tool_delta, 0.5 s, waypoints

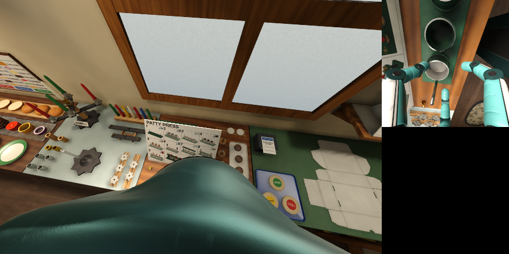R -52 758 83, -6 100 2, -52 -1 -85, 75, tips 0 -46 153, 40 23 152, -40 23 153. Base. Camera 838, 0 86 51, 100 0 0

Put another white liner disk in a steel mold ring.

R472520484489485537501t500500500i500500500m499501500 B500500500
